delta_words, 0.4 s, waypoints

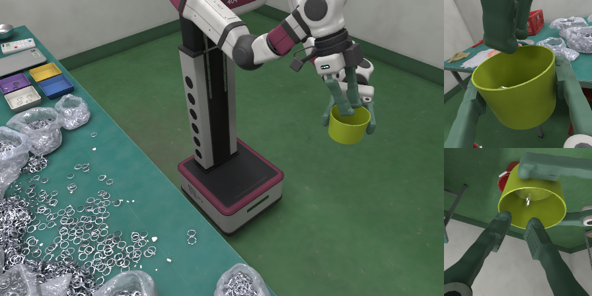R 245 421 570, 35 89 -31, 66 0 75, 18. L 256 475 581, -35 3 -94, -94 0 35, 79. Camera 708, -3 68 73, 100 5 0

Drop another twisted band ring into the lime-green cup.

R left 103 down 6 near 92 tipaway 6 cw 15 tipleft 2 open 1 L left 1 near 1 tipaway 0 close 5
